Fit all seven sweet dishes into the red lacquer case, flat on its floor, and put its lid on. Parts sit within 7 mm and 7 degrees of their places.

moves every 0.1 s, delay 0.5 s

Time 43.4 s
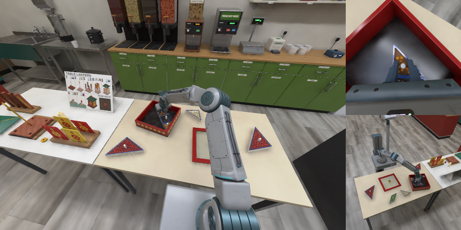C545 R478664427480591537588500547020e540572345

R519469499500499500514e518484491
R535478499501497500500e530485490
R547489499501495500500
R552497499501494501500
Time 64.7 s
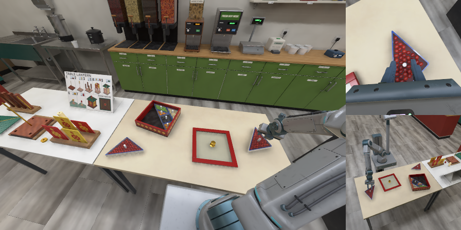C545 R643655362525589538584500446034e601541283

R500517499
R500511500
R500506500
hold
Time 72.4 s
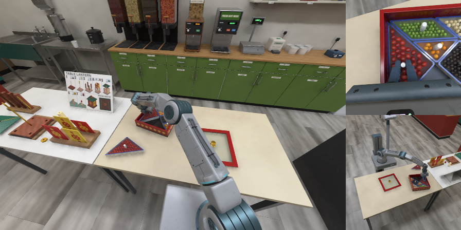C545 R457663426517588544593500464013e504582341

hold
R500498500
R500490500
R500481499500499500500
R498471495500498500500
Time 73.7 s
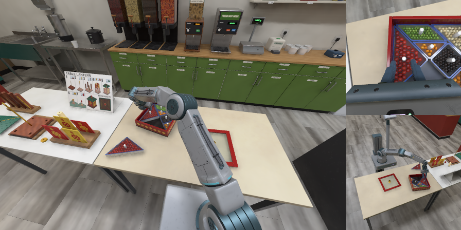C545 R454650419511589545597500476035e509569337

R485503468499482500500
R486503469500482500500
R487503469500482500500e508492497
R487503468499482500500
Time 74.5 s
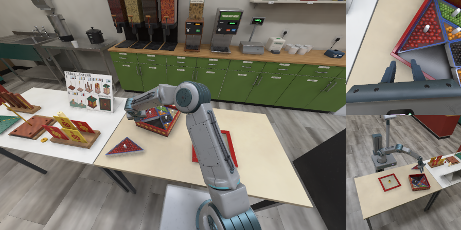C545 R441651393487589543596500529035e516555331

R487504467499482499500
R487503467500482500500
R487503468500482500500e503502503
R487503467499483499500
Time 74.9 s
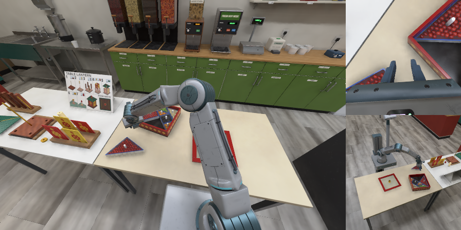C545 R436653379476590537584500554035e518553329

R487504467499485499500
R489503472500490500500
R493502479500495500500
R497501489
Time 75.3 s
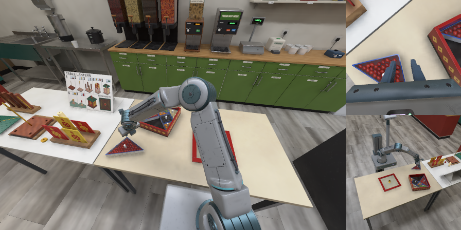C545 R430654365468590529567500574035e519552329

hold
hold
hold
hold
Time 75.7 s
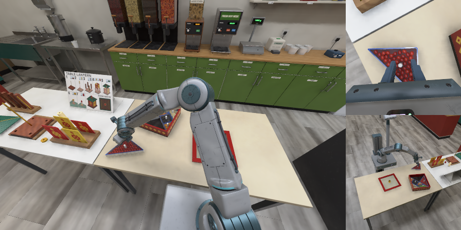C545 R425655354465591524555499584035e517552329

R500509500500501500500
R501518500500502500500
R501523500
R500521500500501500500e492510504
R500516500
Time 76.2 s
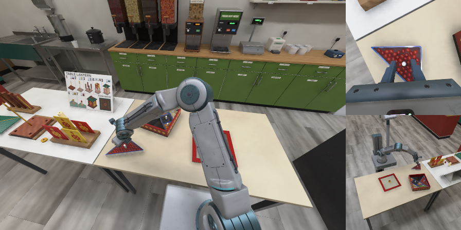C545 R425656353465591523554500584035e517552328

R500511500
R500505499
hold
R501500500
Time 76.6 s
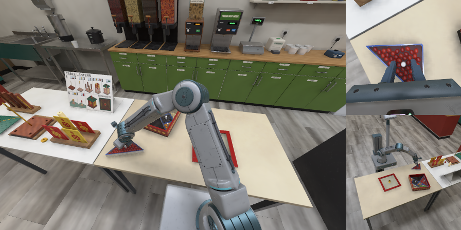C545 R425664353465591524556500583035e513555329

R501500500500500500466
hold
hold
hold
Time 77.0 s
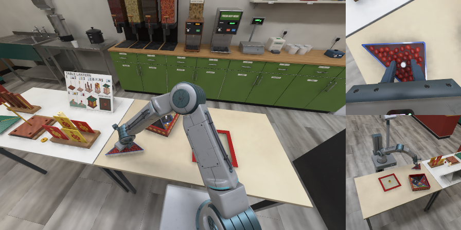C545 R425667353465591524556500583035e511556330

R500498500
R500491500
R500481501
R502468503500501501500
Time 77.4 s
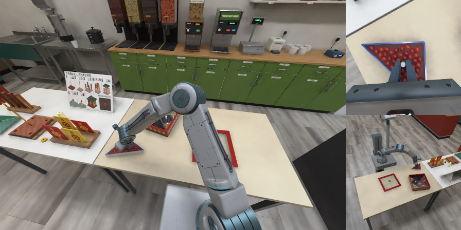C545 R425667353465591524556500583013e511556330

R506458506500503501500
R516458518500507500500
R526467530500512500500e526486496
R534480539500514500500
R537489542500515500500
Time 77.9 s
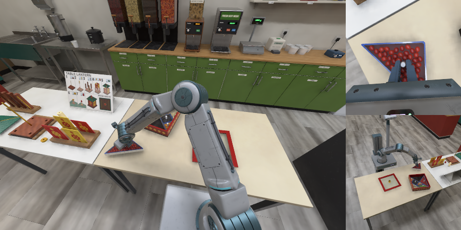C545 R426658353465591524557500582013e515553328

R537495543500515500500
R537499543501515500500
R538502543501515500500e515503506
R537501542500515501500
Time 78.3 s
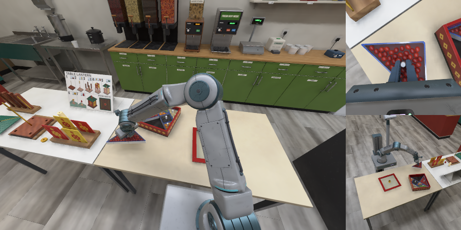C545 R435646364470591529568500573013e525547326

R536501541500513501500
R533502537500512500500
R526501528500508499500
R517500519
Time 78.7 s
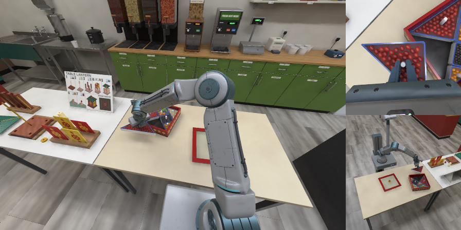C545 R451646382477591535583500556013e532547328

R508499509501501500500
hold
hold
hold
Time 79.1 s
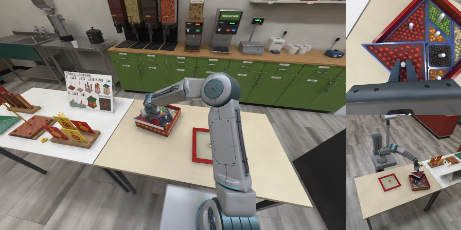C545 R465647397483591538591500541013e537550330

R500502498
R500506497501499501500
R500509498
R500508499501500500500
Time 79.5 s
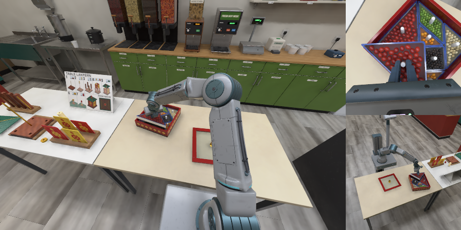C545 R467647400483591539591500541013e537550331

R500509500
R500509499
R501510500
R501510500e499507505
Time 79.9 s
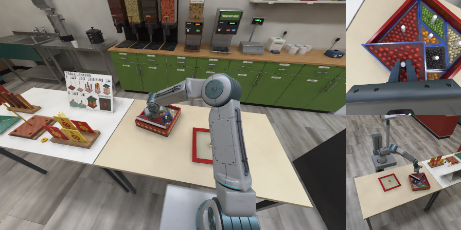C545 R467650399482590539591500542013e537551331

R500510499
R500510499
R500510499
R500510500
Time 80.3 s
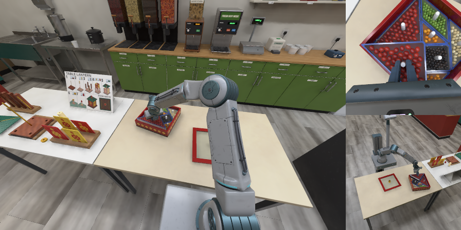C545 R467654399482590540591500541013e535552332

R501509500
R501508500
R500507499
R500505499
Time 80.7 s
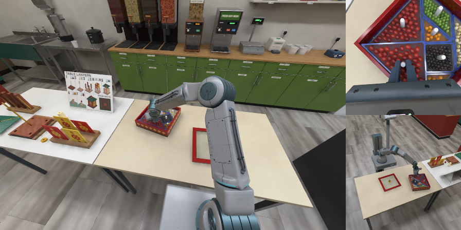C545 R466659399483590540591500541013e534554334

R500502499
hold
hold
R500499500
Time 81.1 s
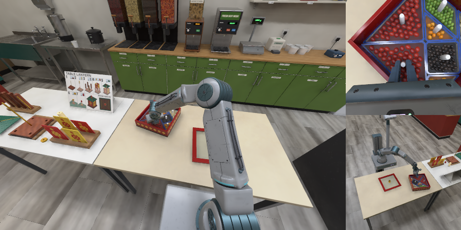C545 R467664399483590540591500541013e533556335

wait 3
R500500500500500500510
R500500500500500500507
hold
hold
R500496500
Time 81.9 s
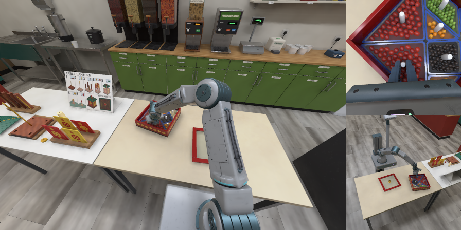C545 R466664399483590540591499541013e532556335

R501488500
R502478499
R507469497
R516468494500500500532
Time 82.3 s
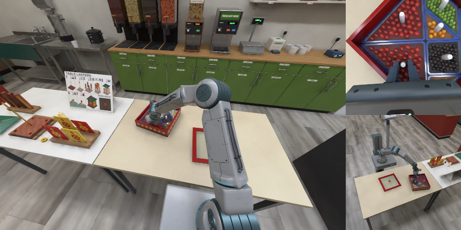C545 R466664399483590540591499541020e532556335

R531477488500501500500
R544489482e528476478
R550497480500502500500e528478478
R550502480499502500500
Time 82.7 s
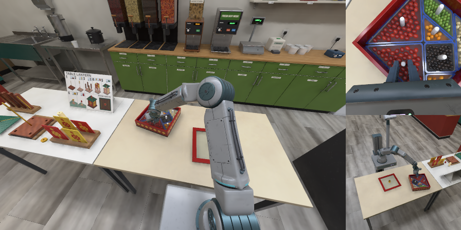C545 R468656399483590540591499541020e535552332

R549504480499502500500
R550504480500502500500
R551504480500502500500
R550504480499502500500
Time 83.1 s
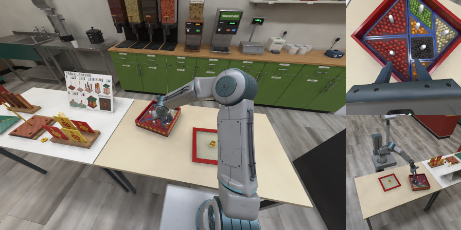C545 R486650391483590540592500539052e546542323

R550504481499502500500e519490478
R550504481500502499500e518491478
R550505480500502499500
R550505480500502500500
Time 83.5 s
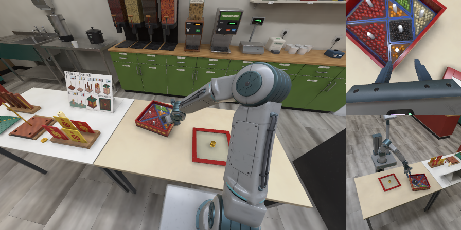C545 R505651383484590540593500537052e553535313

R551504480500502500500
R550504480499502500500
R550504480499502500500
R550504480500502500500
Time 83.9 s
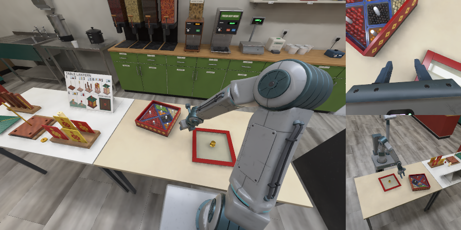C545 R526652375486590540594500534052e561530304

R547504481500502499500
R540503484
R530502489
R519501493
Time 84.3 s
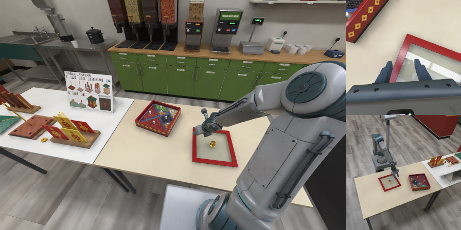C545 R550654365486591540595501531052e572529294

R508501497
hold
R500500500
hold
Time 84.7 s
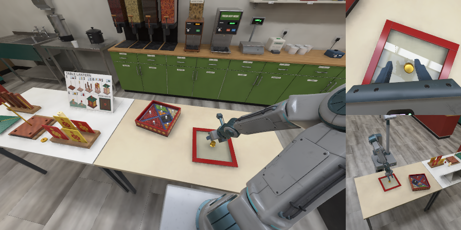C545 R564655358487591540595500530052e585531285

R499504500500501500500
R499514499498503500500
R498521498497504499500
R498520498497503499500e460496535
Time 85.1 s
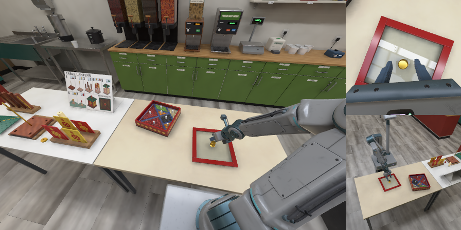C545 R566656358488591540595500530052e587532283

R499515499e464498529
R501514499499501500500e472502524
R501513500499501500500e479504521
R500512500e487505518
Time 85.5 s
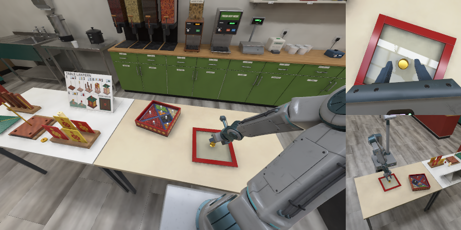C545 R565661357489592539596500527052e579531292

R501509500500501499500e491504513
R501505500e495503506
Re499501502
hold
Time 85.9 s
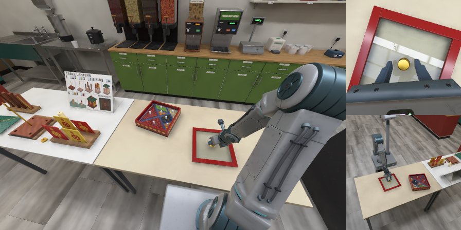C545 R565667357490592537597501525052e567531302

R501500500500500500460
R500500500500500500460
R500500500500500500460
R500500500500500500490
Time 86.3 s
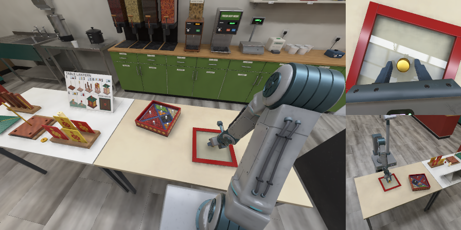C545 R565669357491592537597500524052e565532306

R500496500500500500490
R499488499500500500490
R499482499500500501500
R499482500e522494474
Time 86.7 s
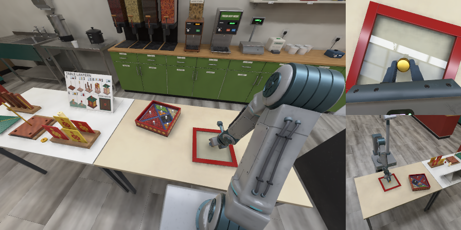C545 R565670357491592537597500524029e565533306

R500483503501500500500e496492486
R498483503e468488495
R496482501e462488495
R497483500
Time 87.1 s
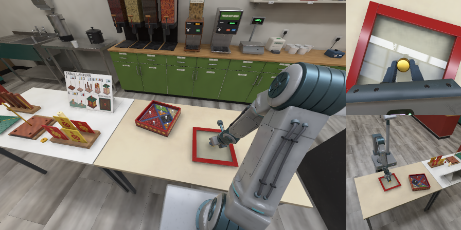C545 R565666357491593537597500524029e569531300

R496483502
R483479511500502500500
R468475521500503500500
R457479527500504500500
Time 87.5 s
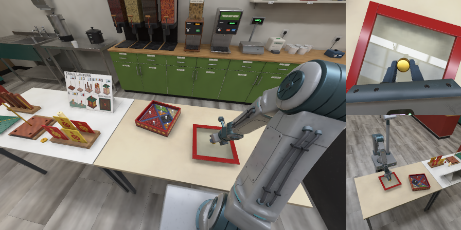C545 R565658358491592537597500524029e561527296

R454488529500504500500
R453495530500504500500
R452498530500504500500
R452500530500504501500
